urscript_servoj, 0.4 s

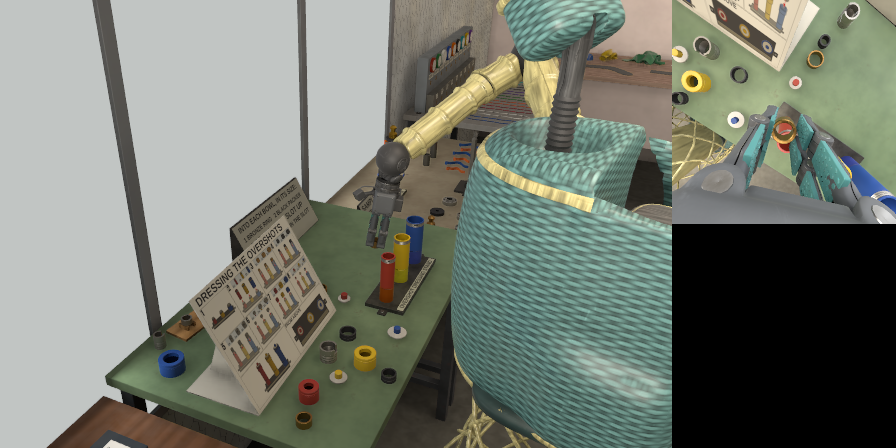R joints 122 58 42 133 -96 -56 42, 552 -233 224, 11 10 -99, 50 -86 -4, 27. Torso joints 832. Base. Camera -237 1031 1064, 52 -71 -47, -81 -59 0
servoj([2.1255, 1.0039, 0.7332, 2.3291, -1.6766, -0.9826, 0.7257])
rq_move(193)
set_torso([0.832])
set_base([0.000, 0.000, 0.0000])

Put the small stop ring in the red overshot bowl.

servoj([2.1279, 1.0963, 0.6704, 2.3528, -1.7437, -0.9891, 0.6805])
rq_move(206)
set_base([0.000, 0.000, 0.0002])
